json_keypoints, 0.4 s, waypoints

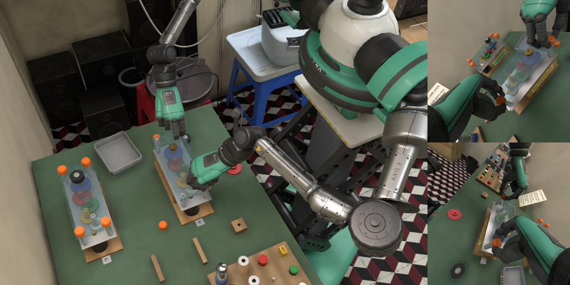R 426 -168 142, 0 0 -100, 21 98 0, 15, tips 14 32 124, 24 61 125, 6 64 125, -10 43 56, -22 42 51. L 426 37 142, -1 0 -100, -94 33 0, 14, tips 16 -32 124, 25 -60 125, 5 -62 125, -10 -43 56, -22 -41 51. Base. Camera 664 627 1085, -26 -58 -77, -91 41 0
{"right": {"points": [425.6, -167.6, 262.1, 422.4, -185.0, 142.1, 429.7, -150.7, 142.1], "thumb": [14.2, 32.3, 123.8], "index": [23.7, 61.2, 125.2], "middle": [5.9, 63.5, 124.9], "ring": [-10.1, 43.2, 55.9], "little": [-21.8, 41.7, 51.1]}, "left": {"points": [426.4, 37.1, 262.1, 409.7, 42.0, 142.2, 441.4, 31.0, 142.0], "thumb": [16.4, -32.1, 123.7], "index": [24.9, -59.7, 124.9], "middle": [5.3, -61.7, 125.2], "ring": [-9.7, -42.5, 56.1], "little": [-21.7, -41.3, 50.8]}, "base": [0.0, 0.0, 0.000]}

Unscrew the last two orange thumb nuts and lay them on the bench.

{"right": {"points": [426.7, -166.6, 261.8, 433.0, -175.3, 141.8, 420.9, -159.0, 141.7], "thumb": [16.6, 47.8, 119.1], "index": [22.1, 52.4, 122.4], "middle": [5.8, 55.8, 122.0], "ring": [-10.3, 43.5, 55.7], "little": [-21.4, 41.7, 51.1]}, "left": {"points": [427.8, 36.3, 261.7, 418.5, 31.3, 141.8, 436.0, 42.0, 141.7], "thumb": [16.2, -42.8, 120.8], "index": [22.9, -52.7, 122.9], "middle": [6.3, -54.4, 123.1], "ring": [-9.7, -43.0, 55.9], "little": [-21.4, -41.4, 50.6]}}
